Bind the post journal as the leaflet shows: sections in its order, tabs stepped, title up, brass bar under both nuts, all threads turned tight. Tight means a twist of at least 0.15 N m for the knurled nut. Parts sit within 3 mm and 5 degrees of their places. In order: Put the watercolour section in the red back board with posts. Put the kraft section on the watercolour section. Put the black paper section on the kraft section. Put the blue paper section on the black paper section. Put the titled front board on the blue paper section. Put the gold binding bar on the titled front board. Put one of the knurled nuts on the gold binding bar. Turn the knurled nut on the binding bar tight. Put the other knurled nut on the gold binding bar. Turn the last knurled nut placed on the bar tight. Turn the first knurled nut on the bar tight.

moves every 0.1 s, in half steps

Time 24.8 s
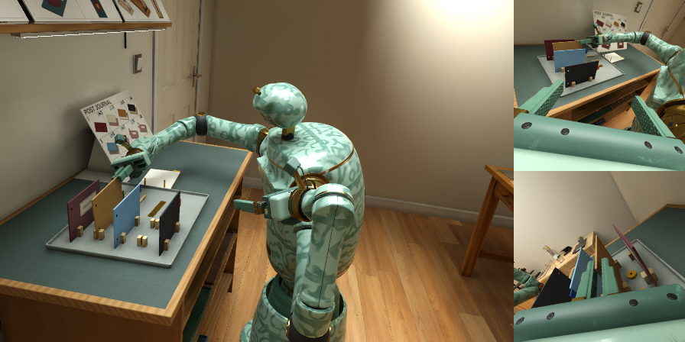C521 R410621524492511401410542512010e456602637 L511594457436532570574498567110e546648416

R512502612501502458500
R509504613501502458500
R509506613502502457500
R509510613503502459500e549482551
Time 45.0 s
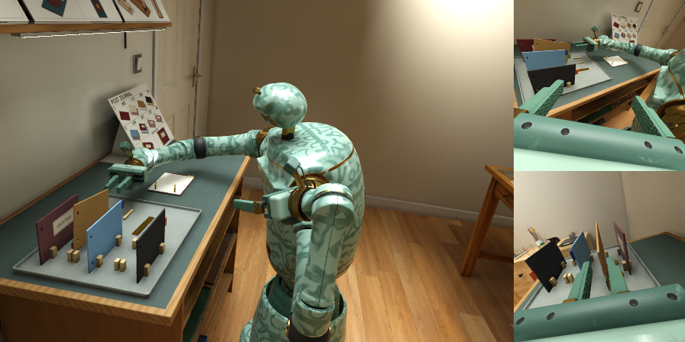C521 R408626513488505401401504512025e455626628 L511594457437532570574498568110e546648416

R501502497496502501500
hold
hold
hold
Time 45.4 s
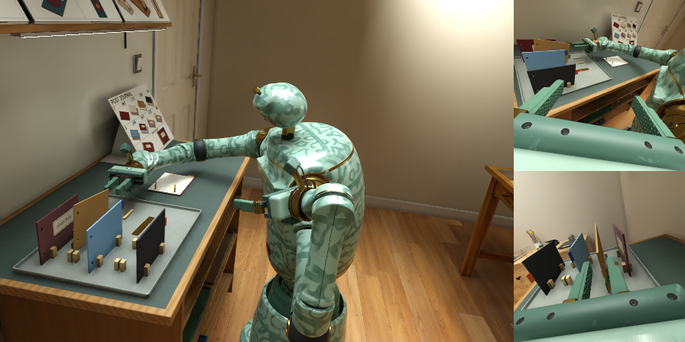C521 R408626512487503401401503513025e456628627 L511594457437532570574498567110e546648416

R502498499e496486501
Re493470504
Re491464505
Re493466504
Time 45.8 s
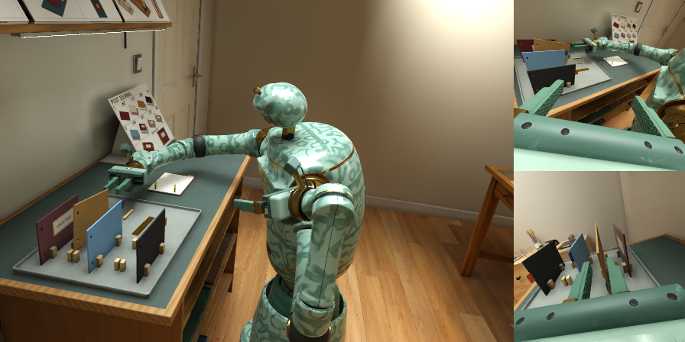C521 R408626512487503401401503513025e454623628 L511594457437532570574498567110e546648416

Re492466503
Re494466500
Re494466500
Re493466498
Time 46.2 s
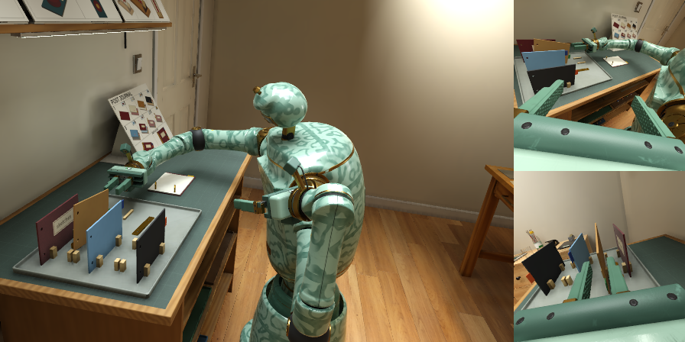C521 R408626512487503401401503513025e453616628 L511593457436532570574498567110e546648416

Re495466497
Re494464496
Re494464494
hold
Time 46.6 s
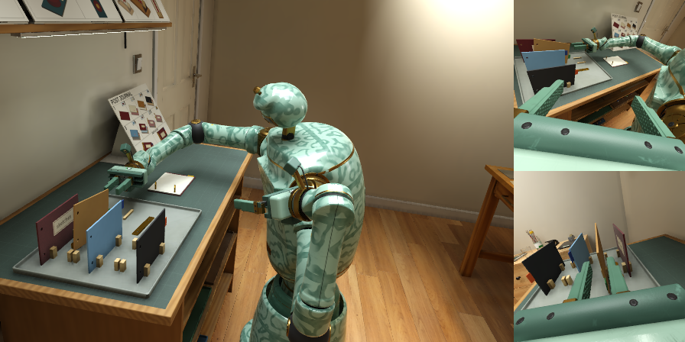C521 R408626512487503401401504513025e452608627 L511594457437532570574498567110e546648416

hold
hold
R499512484
R497526467501498502500
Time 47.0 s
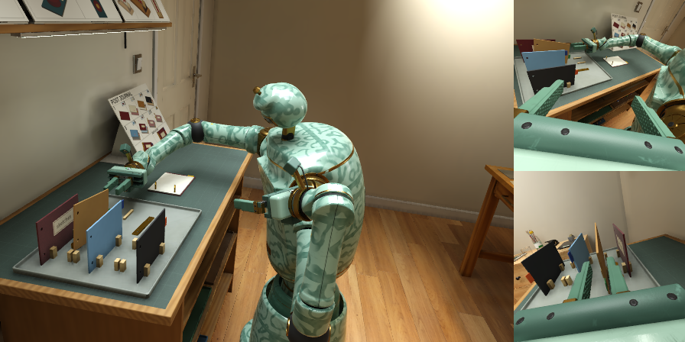C521 R408627511487503401401504513025e451609626 L511593457436532570574498567110e546648416

R497532461
R496528463
R497520467
R497512472
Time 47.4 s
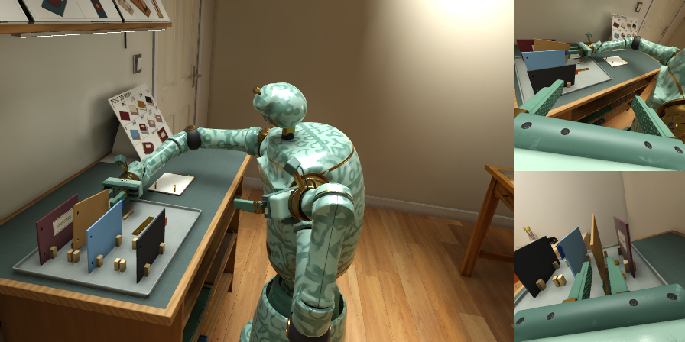C521 R407633503488503401401503512025e449614618 L511594457437532570574498567110e546648416

R499506484e496498482
Re498494494
hold
hold
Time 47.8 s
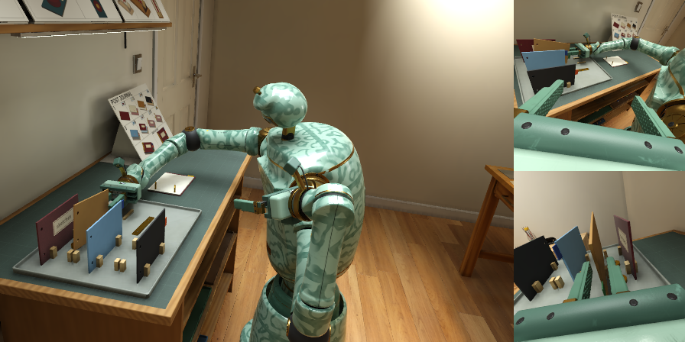C521 R407634501488503401401503512025e449614616 L511594457437532570574498567110e546648416

R500500500500500500475
hold
hold
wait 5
R500496500
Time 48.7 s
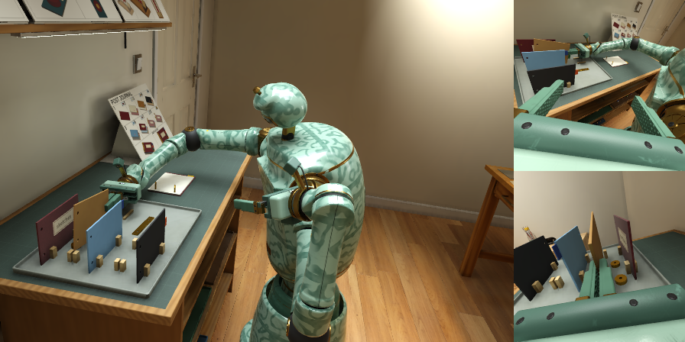C521 R407634501488503401401503512003e449614615 L511594457437532570574498567110e546648416

R500480500
R501462502
R501448502
R502446499
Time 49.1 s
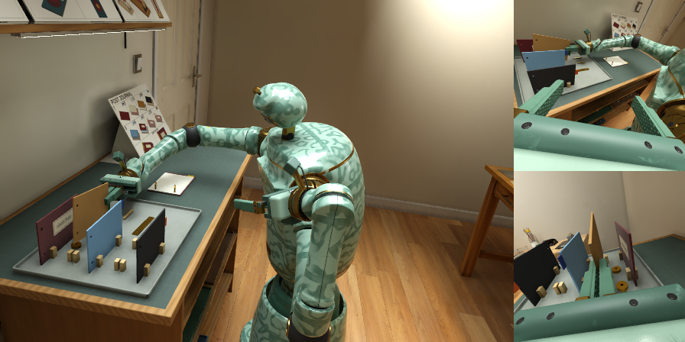C521 R407629501488504401401503512003e449609616 L511593457437532570574498567110e546648416

R502464499
hold
hold
hold
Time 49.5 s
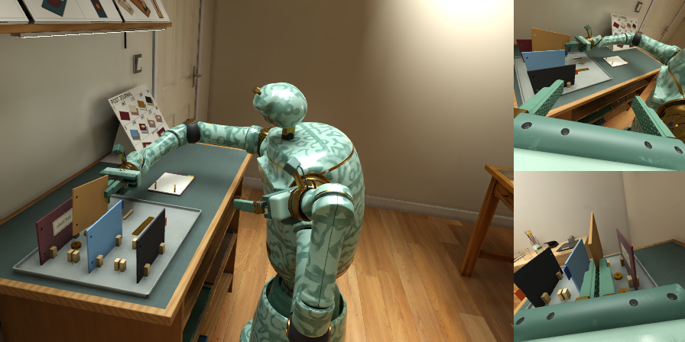C521 R407624501488504401401503512003e448606617 L511594457437532570574498567110e546648416

R508492537494498489500
R519486574489498479500
R524492595484496472500
R526502601481494468500e535504579
